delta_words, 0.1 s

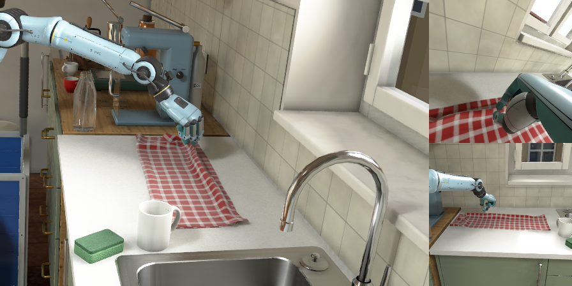R -4 638 1767, 14 97 20, 91 -5 -41, 0, tips 19 45 146, 20 66 147, 8 52 87, -12 48 77, -25 47 70. Camera 711, 4 34 94, 99 -11 0

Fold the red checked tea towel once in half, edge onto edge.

R left 16 down 3 away 58 tipnear 3 ccw 12 tipleft 1 open 9t500492502i499509502m500500501r500500501l500500501
